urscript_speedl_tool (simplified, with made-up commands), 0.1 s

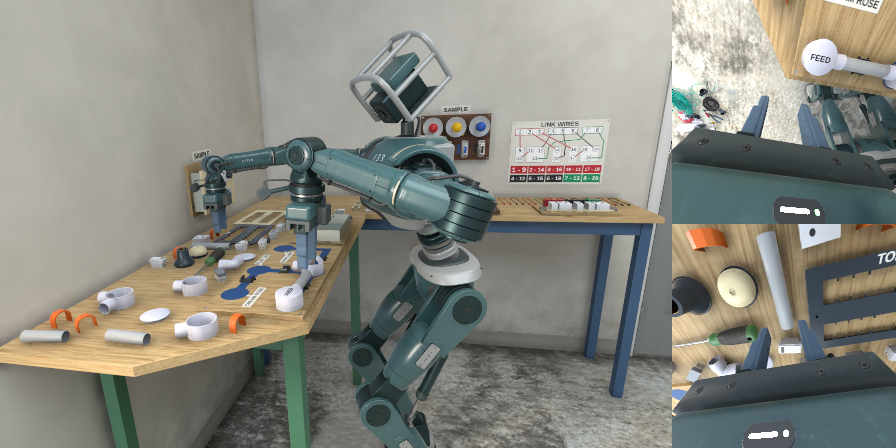R -400 347 1282, 1 100 0, 13 0 99, 39. L -68 275 754, -5 100 2, 25 0 97, 42. Base. Camera 1277, -1 26 96, 100 4 0

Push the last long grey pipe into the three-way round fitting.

right: speedl(in_tool([-0.001, -0.002, 0.008, 0.00, 0.00, 0.00]), a=5)
right: rq_move(164)
left: speedl(in_tool([0.000, 0.000, 0.000, 0.00, 0.00, 0.00]), a=5)
left: rq_move(158)
set_base([0.000, 0.000, 0.00])
